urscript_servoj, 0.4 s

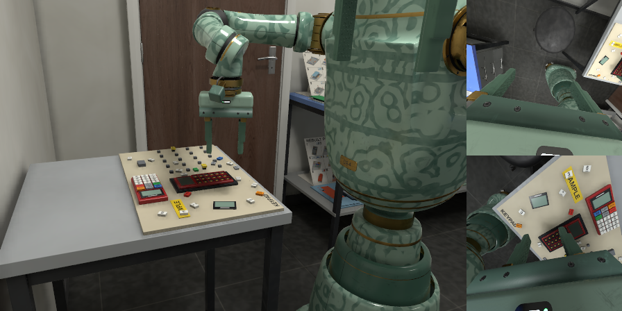R joints 104 24 -101 108 -119 97 -16, 442 -67 123, 1 -1 -100, 94 -34 1, 57. L joints -4 136 22 104 164 -98 56, 431 344 350, 0 0 -100, 0 -100 0, 110. Torso joints 282. Base. Camera 720 652 372, -36 -87 -33, -93 38 2
servoj([1.8183, 0.4255, -1.7542, 1.8805, -2.0725, 1.6909, -0.2844]) # right
rq_move(123) # right
servoj([-0.0736, 2.3735, 0.3829, 1.8170, 2.8599, -1.7169, 0.9752]) # left
rq_move(0) # left
set_torso([0.282])
set_base([0.000, 0.000, 0.0000])

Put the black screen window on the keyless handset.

servoj([1.6732, 0.2635, -1.8003, 1.6747, -2.1386, 1.5876, -0.2588]) # right
servoj([-0.0719, 2.3742, 0.3831, 1.8185, 2.8607, -1.7170, 0.9765]) # left
set_base([0.000, 0.000, 0.0002])
